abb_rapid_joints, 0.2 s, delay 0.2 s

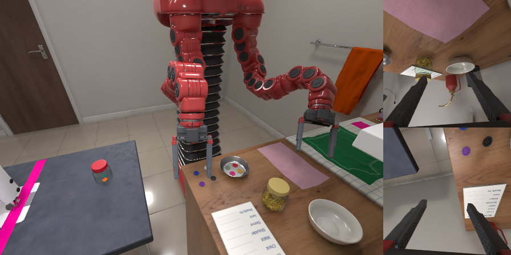R joints -7 16 29 22 46 -37 16, 684 -357 130, 42 -14 -90, 32 95 0, 80. L joints 27 13 -25 22 -5 -34 -48, 740 48 134, 54 -51 -67, 69 73 0, 80. Torso joints 674. Camera 1003 -481 505, -79 30 -54, 36 93 0
T_ROB_R: MoveAbsJ [-6.6,16.0,29.5,21.8,46.1,-37.1,15.7], vmax, fine, tool0;
T_ROB_R: g_MoveTo 80.0;
T_ROB_L: MoveAbsJ [26.7,13.2,-25.4,22.0,-4.7,-33.7,-47.9], vmax, fine, tool0;
T_ROB_L: g_MoveTo 80.0;
Set_torso [674.4];

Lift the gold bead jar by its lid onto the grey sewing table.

T_ROB_R: MoveAbsJ [-12.0,14.6,26.0,24.0,42.2,-35.0,18.0], vmax, fine, tool0;
